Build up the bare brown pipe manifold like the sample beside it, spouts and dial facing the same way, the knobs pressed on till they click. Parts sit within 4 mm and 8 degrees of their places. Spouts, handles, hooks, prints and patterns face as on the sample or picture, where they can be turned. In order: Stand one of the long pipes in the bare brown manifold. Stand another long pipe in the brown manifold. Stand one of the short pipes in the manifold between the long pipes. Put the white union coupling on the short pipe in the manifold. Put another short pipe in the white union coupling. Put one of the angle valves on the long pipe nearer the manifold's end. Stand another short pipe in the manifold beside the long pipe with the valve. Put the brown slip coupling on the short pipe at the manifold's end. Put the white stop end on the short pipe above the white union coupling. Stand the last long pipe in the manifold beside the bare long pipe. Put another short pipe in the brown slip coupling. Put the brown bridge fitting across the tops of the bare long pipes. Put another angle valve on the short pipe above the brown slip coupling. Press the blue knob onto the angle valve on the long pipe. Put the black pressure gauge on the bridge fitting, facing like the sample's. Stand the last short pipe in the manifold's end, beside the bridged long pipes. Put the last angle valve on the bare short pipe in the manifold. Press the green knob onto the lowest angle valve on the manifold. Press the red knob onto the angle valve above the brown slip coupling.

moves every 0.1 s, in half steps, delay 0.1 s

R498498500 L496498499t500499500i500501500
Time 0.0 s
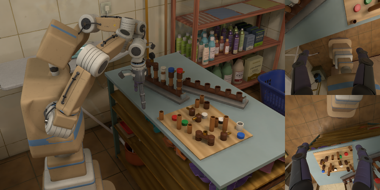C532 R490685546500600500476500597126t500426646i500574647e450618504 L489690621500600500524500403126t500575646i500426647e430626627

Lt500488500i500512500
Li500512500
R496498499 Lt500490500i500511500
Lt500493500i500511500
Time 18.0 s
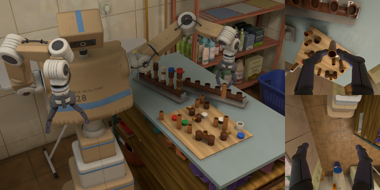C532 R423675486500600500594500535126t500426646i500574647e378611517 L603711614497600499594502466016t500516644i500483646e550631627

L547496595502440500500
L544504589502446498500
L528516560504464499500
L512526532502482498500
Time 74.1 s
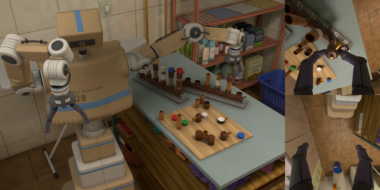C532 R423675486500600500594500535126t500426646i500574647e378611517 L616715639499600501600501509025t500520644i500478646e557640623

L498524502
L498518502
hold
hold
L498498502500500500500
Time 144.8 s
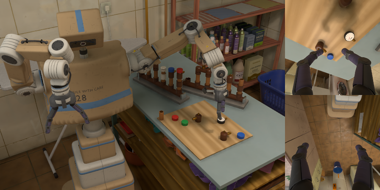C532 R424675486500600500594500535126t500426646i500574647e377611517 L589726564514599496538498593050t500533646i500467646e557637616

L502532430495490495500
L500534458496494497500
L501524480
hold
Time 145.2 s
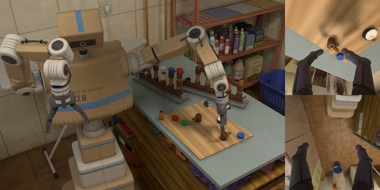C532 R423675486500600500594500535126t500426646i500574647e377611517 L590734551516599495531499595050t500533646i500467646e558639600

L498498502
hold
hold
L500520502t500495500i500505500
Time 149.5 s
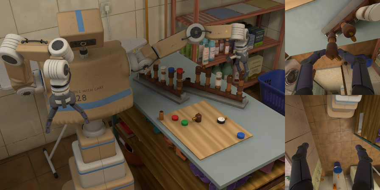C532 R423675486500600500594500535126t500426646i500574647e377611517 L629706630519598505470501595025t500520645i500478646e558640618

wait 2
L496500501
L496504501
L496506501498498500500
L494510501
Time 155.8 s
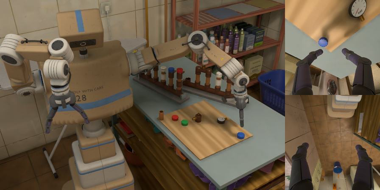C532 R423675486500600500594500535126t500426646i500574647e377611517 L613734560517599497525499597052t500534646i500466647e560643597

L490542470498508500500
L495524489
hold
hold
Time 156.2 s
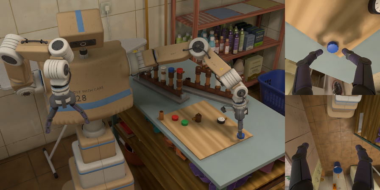C532 R424675486500600500594500535126t500426646i500574647e377611517 L611743553516599495530500596052t500534646i500466647e560648590

hold
L498496502
hold
L498500502500502500500t500496500i500505500
L500510502
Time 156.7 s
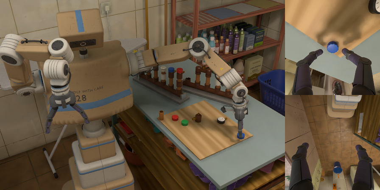C532 R423675486500600500594500535126t500426646i500574647e377611517 L612743553516599495530500596052t500534646i500466647e560648590

L502518502500502498500t500496500i500505500
L500520502t500496500i500505500
L498514502t500496500i500505500
Lt500496500i500505500
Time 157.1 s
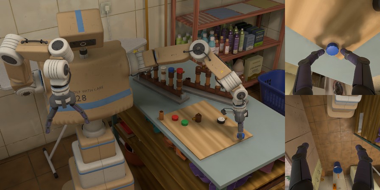C532 R424675486500600500594500535126t500426646i500574647e377611517 L612747553517598495531500595041t500529646i500471647e561650589

Lt500496500i500505500
Lt500496500i500505500
Lt500499500i500503499
Lt500490497i500516495
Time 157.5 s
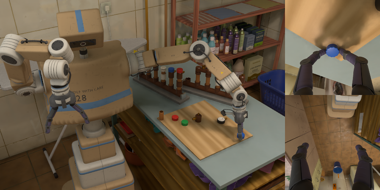C532 R423675486500600500594500535126t500426646i500574647e377611517 L612748553517598495531500595033t500525646i500475647e561651589

Lt500482493i500528488
Lt500477491i500532486
Li500530486
Lt500477491i500531486
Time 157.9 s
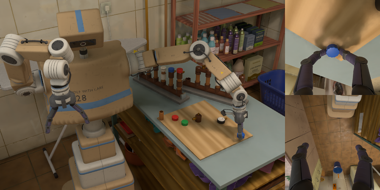C532 R423675486500600500594500535126t500426646i500574647e377611517 L612748553517598495531500595029t500524645i500478646e561651589

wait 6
L497472506500502500500t500473488i500537481
L498448514t500461477i500552463
L499432538500506500500t500458474i500555457
L499428564500512502500t500458474
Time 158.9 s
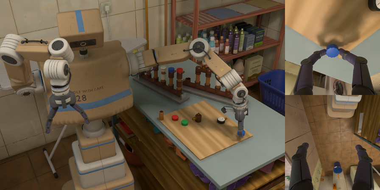C532 R424675486500600500594500535126t500426646i500574647e377611517 L612743554517598495532500595028t500523645i500478646e561648592

L500436585500516502500i500556456
L501446597500516502500
L500452599502516502500
L501454597502518500500e482474560
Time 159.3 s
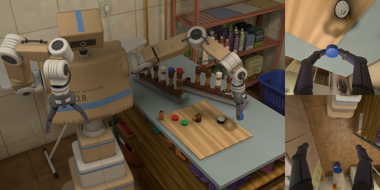C532 R423675486500600500594500535126t500426646i500574647e377611517 L613729571515598492542501591027t500522644i500478645e559641609

L500452599502518500500
L500452601502518500500
L500454599502518500500
L500452601502518500500
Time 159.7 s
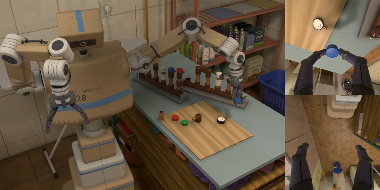C532 R423675486500600500594500535126t500426646i500574647e377611517 L614720592514599490554501584027t500522644i500478645e554635623

L500452599502518500500
L503452597500516502500
L503454595500516502500
L503454597500518500500
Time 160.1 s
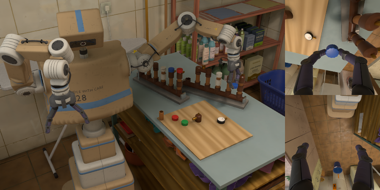C532 R423675486500600500594500535126t500426646i500574647e378611517 L614710614511599488565502576027t500522644i500478645e549630630

L501460595502518498500
L500470589502516500500
L499494563500512500500
L499516534
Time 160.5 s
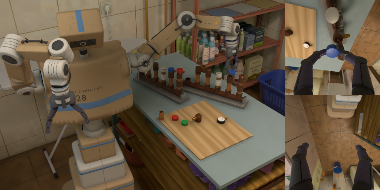C532 R423675486500600500594500535126t500426646i500574647e378611517 L615702635510599486574502567027t500522644i500478645e548630631

L498514516
L497502506502500500500
hold
L496498499
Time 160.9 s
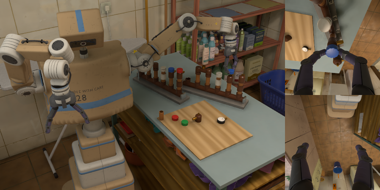C532 R423675486500600500594500535126t500426646i500574647e378611517 L615705639509599486576502565027t500522644i500478645e549632633

L496500499
L496508499502500498500
L496518497504500499500
L498522500
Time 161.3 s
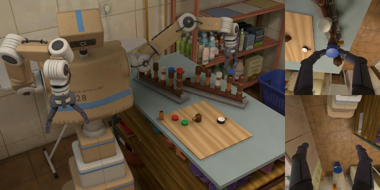C532 R423675486500600500594500535126t500426646i500574647e378611517 L615706639509599487576501565027t500522644i500478645e549632633

L498524500
L498524502
L496528501
L498522502
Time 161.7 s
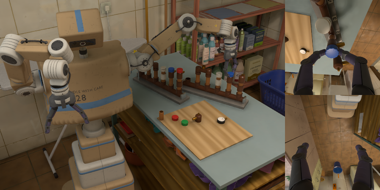C532 R423675486500600500594500535126t500426646i500574647e378611517 L615710639510599488576500565027t500521644i500478645e549634634

L498516502
hold
hold
L498514500500500502500
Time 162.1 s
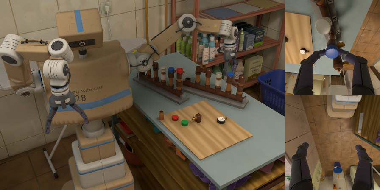C532 R423675486500600500594500535126t500426646i500574647e378611517 L615710639510599488576500565027t500521644i500478645e549634634

hold
hold
L498496502
hold
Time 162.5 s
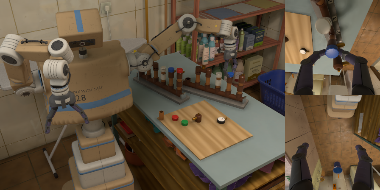C532 R423675486500600500594500535126t500426646i500574647e378611517 L615710639510599488576501565027t500521644i500478645e549634634

hold
hold
L496496501
hold
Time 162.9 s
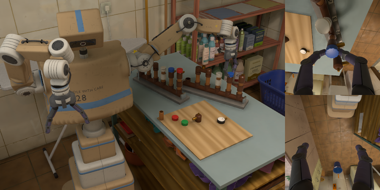C532 R423675486500600500594500535126t500426646i500574647e378611517 L615710639509599488576501565027t500521644i500478645e549634634

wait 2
Lt500465480i500551465
Lt500484494i500526490
Lt500501500i500500501
Lt500503500i500498500
Lt500504500i500496500
Lt500513501i500487500
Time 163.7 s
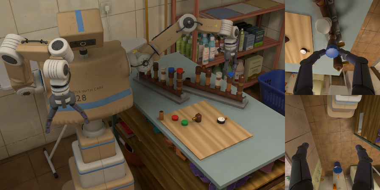C532 R423675486500600500594500535126t500426646i500574647e378611517 L615709639509599488576501565032t500524644i500475646e549633634

L498498500t500514501i500486500
Lt500509501i500491500
Li500497500
Lt500500501
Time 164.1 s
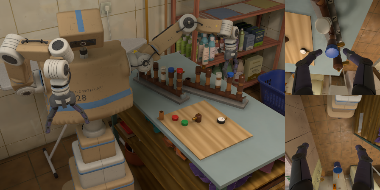C532 R423675486500600500594500535126t500426646i500574647e378611517 L616710639509599488576501565058t500537645i500463646e549634634

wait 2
L496494501
L496476499500502500500
L494454497500504498500
L487454480503522490500
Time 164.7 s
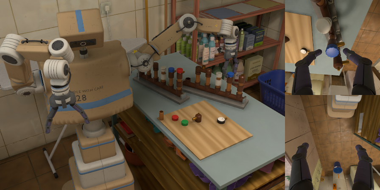C532 R423675486500600500594500535126t500426646i500574647e378611517 L616708639509599488576501565058t500537646i500463646e549633633

L479470461511542481500
L474498452515552476500
L473522448515556476500
L475534448519558476500
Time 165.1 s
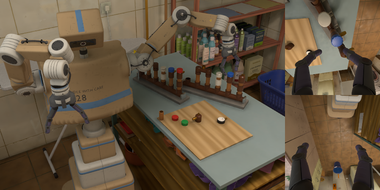C532 R423675486500600500594500535126t500426646i500574647e378611517 L612703632518598492590487542058t500537646i500463646e540624636

L475538446521558477500
L473538446523556479500
L471538448525554479500
L471538448527554480500
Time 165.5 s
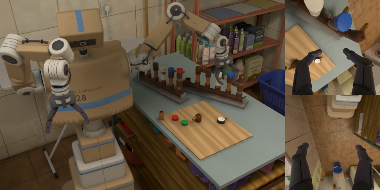C532 R423675486500600500594500535126t500426646i500574647e378611517 L608711620532595497594467497058t500537646i500463646e536620638

L475536450529552480500e518508484
L475538448531552480500e529516480
L475538450533552482500e535514464
L475538448537550483500
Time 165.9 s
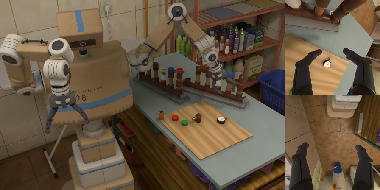C532 R423675486500600500594500535126t500426646i500574647e378611517 L603720608546589502578460452058t500537646i500463646e539621634

L473538448539548483500
L473538448539548483500
L475536448541548483500
L477540450543544484500
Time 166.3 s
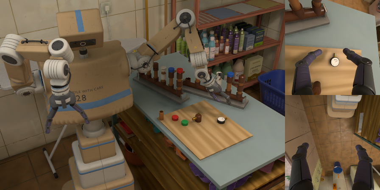C532 R423675486500600500594500535126t500426646i500574647e378611517 L598729596559581507548472417058t500537646i500463646e549625620

L477544450542540486500e535556362
L481546463532530490500e519554377
L485544478519518495500
L491528493508510497500
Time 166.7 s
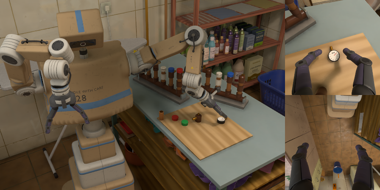C532 R424675486500600500594500535126t500426646i500574647e378611517 L594739586569572511520496402058t500537646i500463646e556636594

L494510499502504500500
hold
hold
L498508502t500496500i500503500
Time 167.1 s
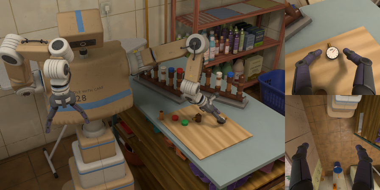C532 R423675486500600500594500535126t500426646i500574647e378611517 L593743584570571511515500401058t500537646i500463646e557641588

L498520502t500495500i500505500
L498522502500502500500t500495500
L498518502t500495500i500505500
L498508502t500495500i500505500
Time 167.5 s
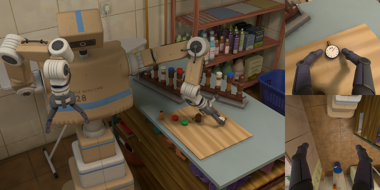C532 R423675486500600500594500535126t500426646i500574647e378611517 L593747584570571510514500401050t500533646i500467646e558644586

Lt500495500i500505500
Lt500495500i500505500
Lt500494500i500505500
L498496502t500497500i500501500
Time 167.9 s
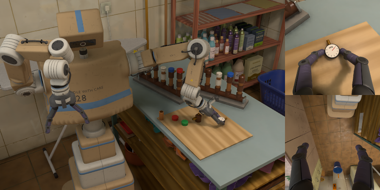C532 R423675486500600500594500535126t500426646i500574647e378611517 L593748584570571510514500401038t500527646i500472646e558646586

Lt500483494i500525492
Lt500467483i500547474
Lt500457472i500558456
Lt500458474
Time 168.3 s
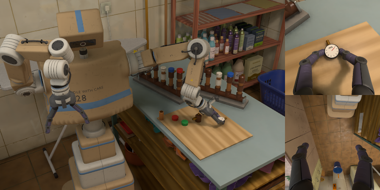C532 R423675486500600500594500535126t500426646i500574647e378611517 L593748585570571510514500401032t500523645i500474646e558646586

Lt500458474i500559456
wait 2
L498472502498500500500
L499446504496500501500
L501430510491498507500e481426576
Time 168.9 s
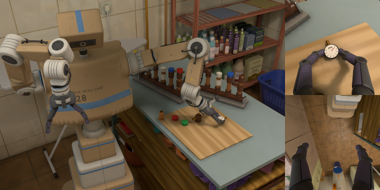C532 R424675486500600500594500535126t500426646i500574647e378611517 L593746584570571510514500401032t500522645i500474646e558643588

L502424516486498512500e469418607
L503422519484498516500e459428624
L503422519481498522500e446440630
L505422521477496523500e435452622
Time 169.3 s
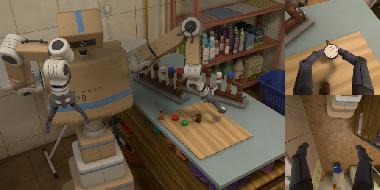C532 R423675486500600500594500535126t500426646i500574647e378611517 L594731587563577503516492402032t500522645i500474646e551627610

L507418525474496527500e430470615
L510404532471496532500e431496620
L509396536469494536500e447522608
L509394536467494538500e471534581
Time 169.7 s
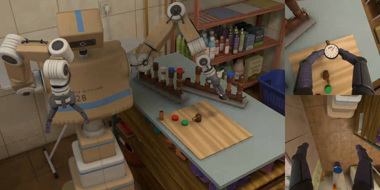C532 R423675486500600500594500535126t500426646i500574647e378611517 L595714592546588489521477405032t500522645i500474646e536620637

L508408531471494534500e494530542
L505428523480494526500e508520513
L502450512487496518500e512510498
L499474506
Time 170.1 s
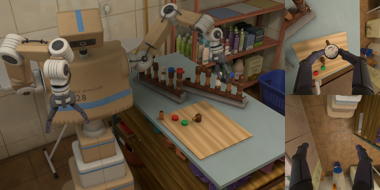C532 R423675486500600500594500535126t500426646i500574647e378611517 L597694599524592470532463413032t500522645i500474646e532626650

hold
hold
hold
hold
L498498500
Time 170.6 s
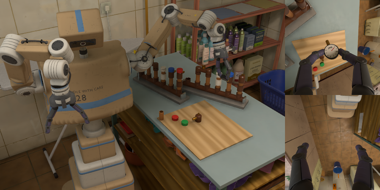C532 R423675486500600500594500535126t500426646i500574647e378611517 L597692599521593468534463414032t500522645i500474646e532626649

hold
hold
L498498502
hold
hold
